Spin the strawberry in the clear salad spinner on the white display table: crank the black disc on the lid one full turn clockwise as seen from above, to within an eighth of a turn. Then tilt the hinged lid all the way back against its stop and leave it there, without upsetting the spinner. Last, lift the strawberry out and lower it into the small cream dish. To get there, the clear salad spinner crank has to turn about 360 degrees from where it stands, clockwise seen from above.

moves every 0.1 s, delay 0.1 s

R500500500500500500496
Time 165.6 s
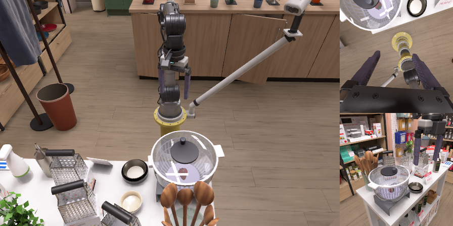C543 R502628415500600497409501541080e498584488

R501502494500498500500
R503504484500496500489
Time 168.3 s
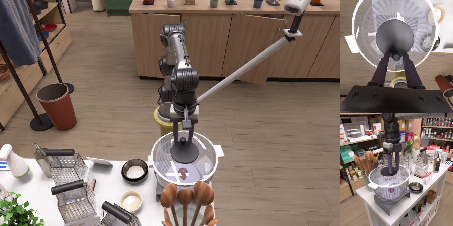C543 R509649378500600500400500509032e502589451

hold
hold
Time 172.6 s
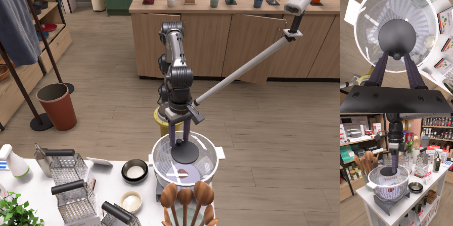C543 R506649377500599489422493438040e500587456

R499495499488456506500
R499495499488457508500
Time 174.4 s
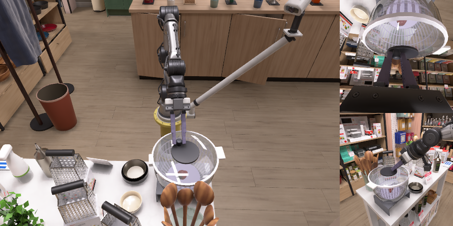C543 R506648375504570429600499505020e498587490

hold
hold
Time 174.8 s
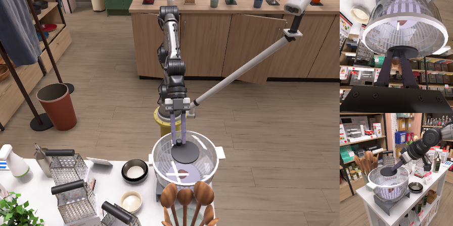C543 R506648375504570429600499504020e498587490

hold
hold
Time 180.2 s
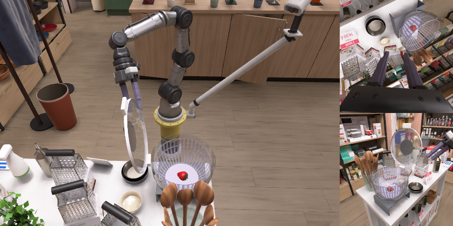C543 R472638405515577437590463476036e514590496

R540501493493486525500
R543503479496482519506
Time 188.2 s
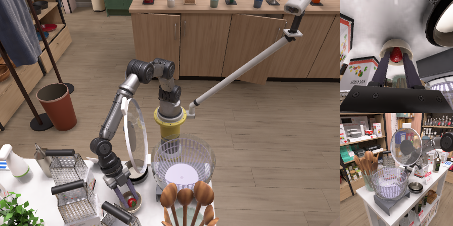C543 R464702351533589470573496569032e472612428

R500500500500500500504
hold
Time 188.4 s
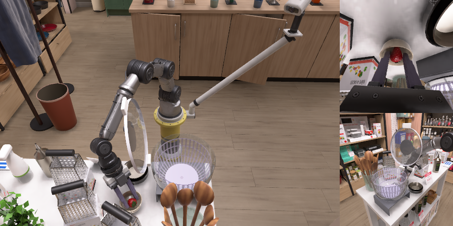C543 R464702351533589470573496569032e472612428

R499499500
R498492502
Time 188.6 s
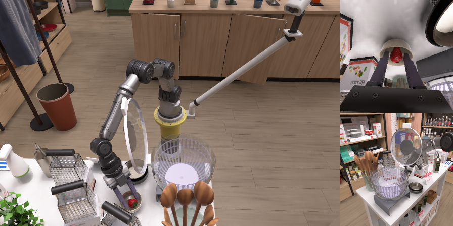C543 R464702351533589470573496569036e472612428

R497483504500500500505
R494472510500501500500
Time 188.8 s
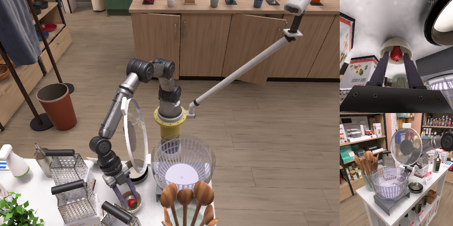C543 R464699352533589470573496569041e472612429

R493464516500503499512
R493463522499508496500
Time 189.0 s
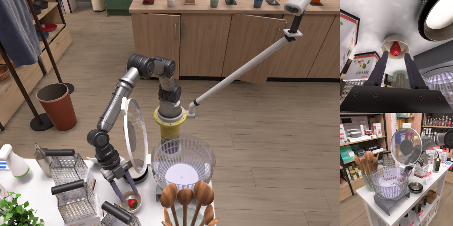C543 R462692355533589469574496568048e473609432

R495467525498512493507
R496474521498513492500
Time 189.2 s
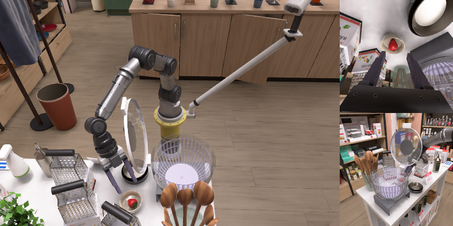C543 R461684360534588466578494562059e474604438

R497481515498512493500
R498490508499507496500
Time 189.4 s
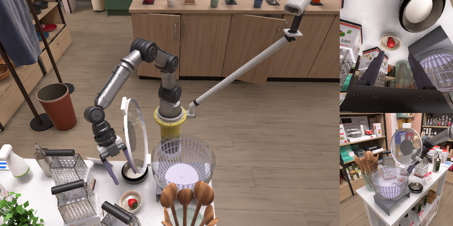C543 R460678365536584459585489552060e476599447

R499497503500502499500
hold
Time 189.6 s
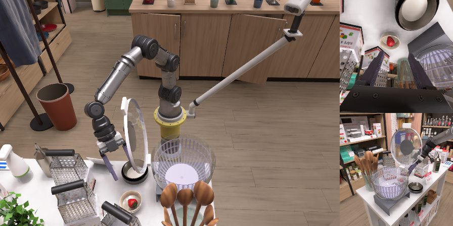C543 R460677366536584458586489551060e476599448

hold
hold
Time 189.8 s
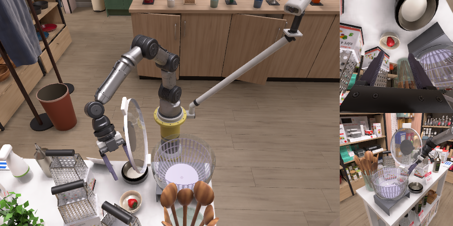C543 R460677366536584459586489551060e476599448

hold
hold
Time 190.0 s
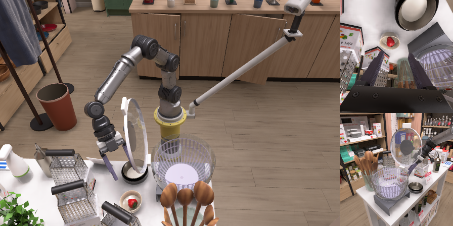C543 R460677366536584459585489551060e476599448

hold
hold
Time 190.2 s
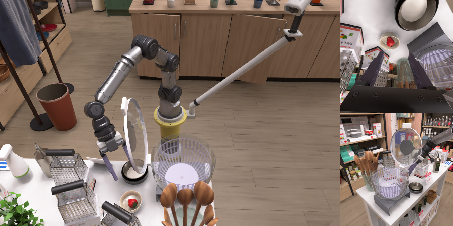C543 R460677366536584459585489551060e476599448

hold
hold
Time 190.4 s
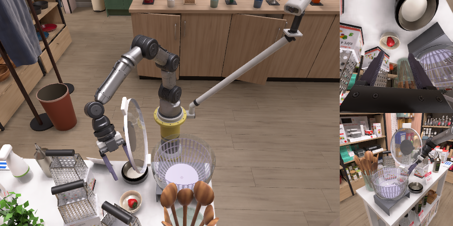C543 R460677366536584459585489551060e476599448

done
